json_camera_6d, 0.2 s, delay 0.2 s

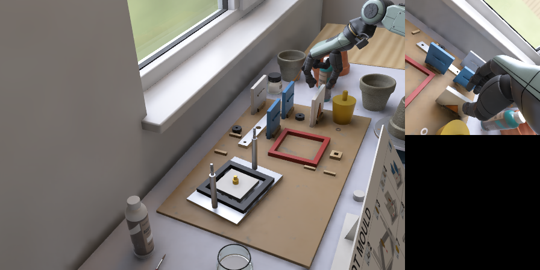R 370 -164 1267, 4 83 56, -87 -25 43, 31, tips 19 31 149, 30 81 150, 8 81 150, -13 48 79. Camera 1478, -7 -83 -55
{"arm": {"position": [0.370, -0.164, 1.267], "rotation": [-0.495, 0.506, -0.706, -0.868, -0.246, 0.432], "gripper": 0.031, "thumb": [0.019, 0.031, 0.149], "index": [0.030, 0.081, 0.150], "middle": [0.008, 0.081, 0.150], "ring": [-0.013, 0.048, 0.079]}}

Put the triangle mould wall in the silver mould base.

{"arm": {"position": [0.370, -0.158, 1.271], "rotation": [-0.496, 0.509, -0.704, -0.867, -0.246, 0.433], "gripper": 0.020, "thumb": [0.019, 0.036, 0.149], "index": [0.030, 0.074, 0.149], "middle": [0.008, 0.076, 0.150], "ring": [-0.014, 0.048, 0.079]}}
